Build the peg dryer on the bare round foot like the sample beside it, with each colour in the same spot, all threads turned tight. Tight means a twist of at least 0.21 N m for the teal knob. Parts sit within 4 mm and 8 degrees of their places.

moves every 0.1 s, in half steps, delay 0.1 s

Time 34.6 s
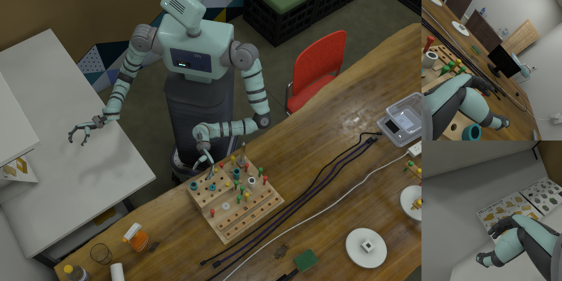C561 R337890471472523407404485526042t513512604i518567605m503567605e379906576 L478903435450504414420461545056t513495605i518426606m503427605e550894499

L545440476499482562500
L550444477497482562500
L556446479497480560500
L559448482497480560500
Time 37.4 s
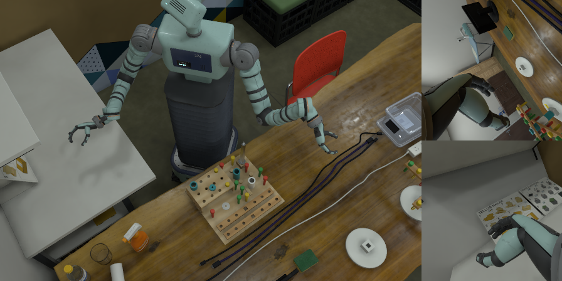C561 R338890471472523407404485525042t513512604i518567605m503567605e379906576 L621864449586549487519492598056t513495605i518426606m503427605e554897505

L599498562477454537500
L597498566475454536500
L592498571473454534500
L589500574474452532500
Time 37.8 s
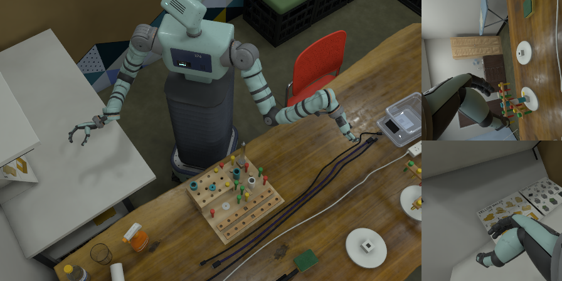C561 R338890471472523407404485525042t513512604i518567605m503567605e379906576 L642866463570571503484511598056t513495605i518426606m503427605e561889499

L588500576474452532500
L588502578475452530500
L583502580473452528500
L580502584473450528500
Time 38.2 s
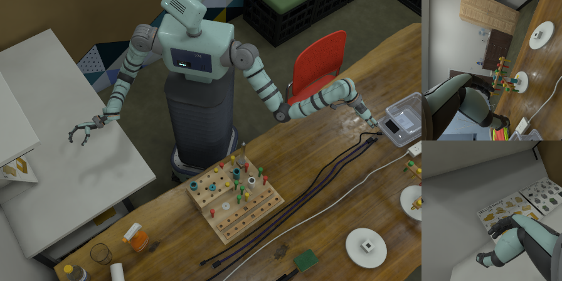C561 R338890471472523407404485525042t513512604i518567605m503567605e379906576 L661868480547588508446521582056t513495605i518426606m503427605e572879498

L575502586472450525500
L572502590472450523500
L568502587474452524500
L562502581477456522500
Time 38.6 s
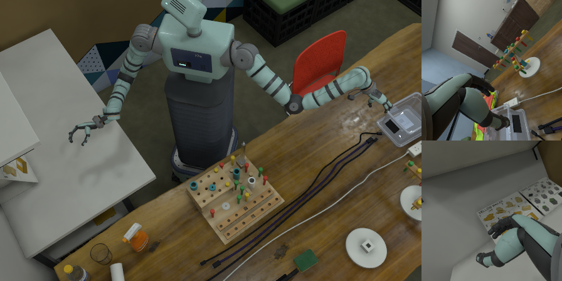C561 R338890471472523407404485525042t513512604i518567605m503567605e379906576 L677871498526597502417521551056t513495605i518426606m503427605e583869503

L547500562481466515500
L531496542489476509500
L514494523494486505500
hold
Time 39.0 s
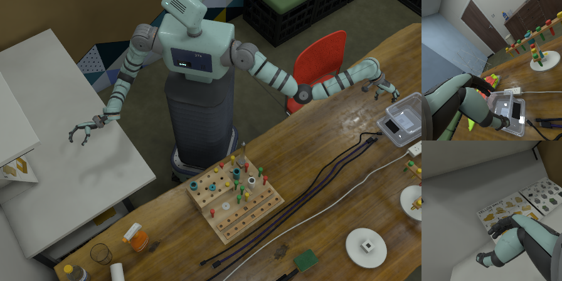C561 R338890471472522407405485525042t513512604i518567605m503567605e379906576 L686872509514599494405515528056t513495605i518426606m503427605e592861510

L499494502
hold
B500500499
B499502491
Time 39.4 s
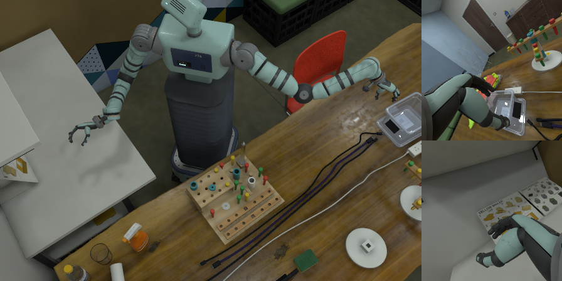C561 R338890471471523407405485526042t513512604i518567605m503567605e379906576 L686872509514599493405516527056t513495605i518426606m503427605e593860511

B496507475
B493511459
B492515446
B491517438
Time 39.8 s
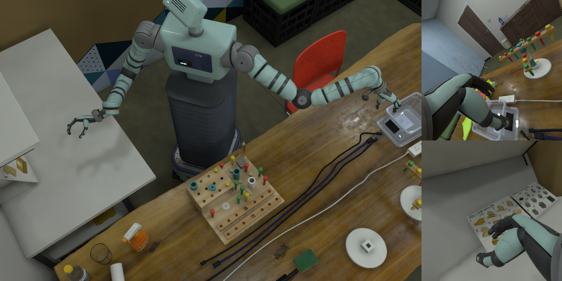C561 R333891485463523410407485534042t513512604i518567605m503567605e383906584 L683871491514599492408516536056t513495605i518426606m503427605e591860503

B491518435
B491517438
B492514445
B494511458
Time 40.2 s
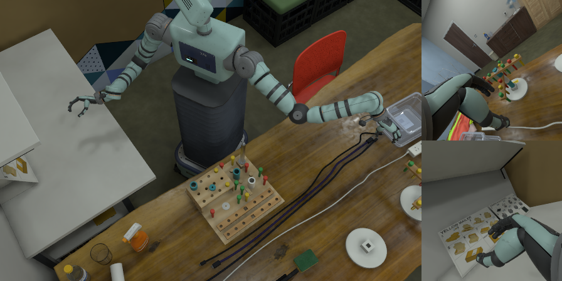C561 R328890515447523418415485551042t513512604i518567605m503567605e395906602 L674872454512599490416515553056t513495605i518426606m503427605e584860484

B496507474
B499503488
B500502487
B500504473
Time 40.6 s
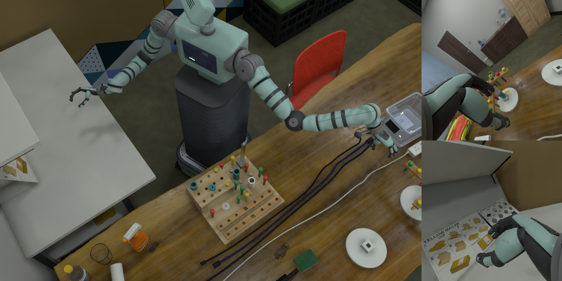C561 R327890527441522423419485557042t513512604i518567605m503567605e402906610 L667872441511599489420516558056t513495605i518426606m503427605e580860475

B499507456
B499510444
B499511437
B499511437
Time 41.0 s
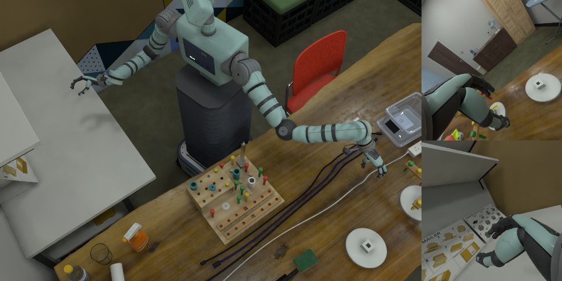C561 R325890549430523432428485568042t513512604i518567605m503567605e409906619 L649872416510599487430516569056t513495605i518426606m503427605e570860464

B499509443
B499507453
B499505468
B500503485
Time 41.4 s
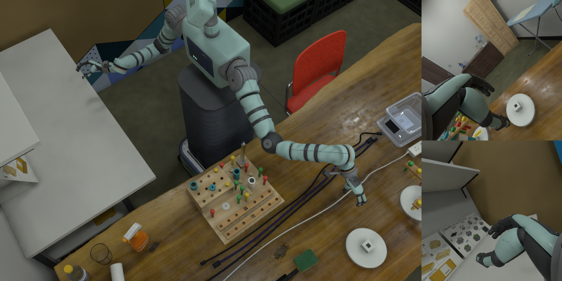C561 R326890573420523444440485579042t513512604i518567605m503567605e422906630 L625872390508599486442516580056t513495605i518426606m503427605e553860449

B497508497
B492521500
B486535498
B483543497
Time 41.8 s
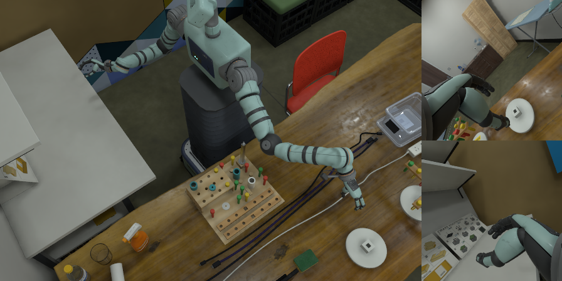C561 R330892574420523445441486580042t513512604i518567605m503567605e428906629 L626870386508599485443517580056t513495605i518426606m503427605e554860445

B482545497
B485539498
B490526498
B495511499
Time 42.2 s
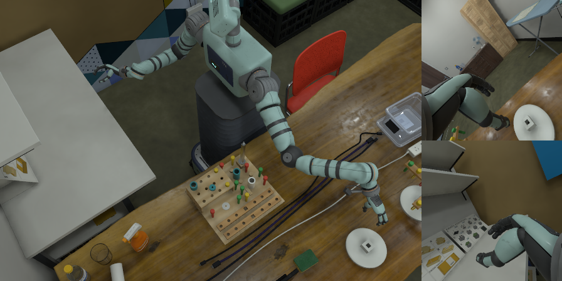C561 R351889562419522446442484580042t513512604i518567605m503567605e445906620 L645874372506599487443515581056t513495605i518426606m503427605e570860434

B489503500
B476502501
B466504501
B466505501
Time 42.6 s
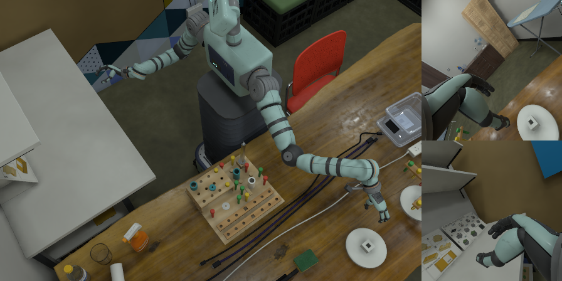C561 R352893566419524446442486580042t513512604i518567605m503567605e452906621 L647870376508599486444516581056t513495605i518426606m503427605e576860434

B477505501
hold
hold
hold
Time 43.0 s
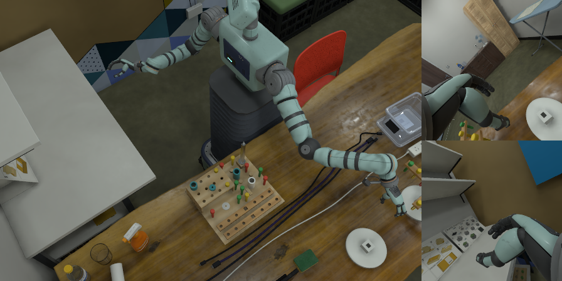C561 R366888570419522445442484580042t513512604i518567605m503567605e461906625 L661873380506599486443515581056t513495605i518426606m503427605e586860439

L487490502501500498500
hold
hold
hold
